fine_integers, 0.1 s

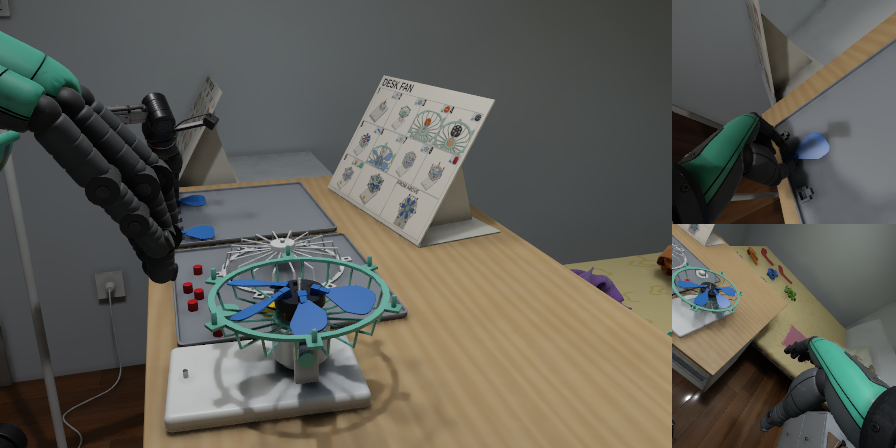R 420 -239 322, 0 0 -100, 91 42 0, 96, tips 15 -12 123, 21 106 124, 4 106 125, -13 107 122, -28 104 102. L 193 796 37, 1 0 -100, 29 -96 0, 6, tips 15 -31 124, 15 -62 126, 7 -43 74, -10 -40 66, -21 -39 60. Base. Camera 574 -510 442, -2 94 -34, 100 2 -1
41955,-23908,32179,16973,26421,-22,9600,1496,-1207,12305,2110,10568,12423,397,10635,12531,-1253,10671,12162,-2815,10437,10222,19318,79586,3696,-31040,-4634,-162,631,1510,-3147,12394,1528,-6242,12565,659,-4314,7439,-992,-4031,6616,-2150,-3905,5964,0,0,0

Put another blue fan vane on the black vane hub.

41961,-23934,32166,16974,26421,-23,9600,1492,-1200,12307,2112,10562,12425,393,10631,12533,-1256,10666,12164,-2816,10434,10224,19341,79606,2690,-31041,-4635,-185,619,1497,-3156,12393,1566,-6205,12569,654,-4317,7452,-993,-4031,6617,-2094,-3915,5920,-6,-16,0
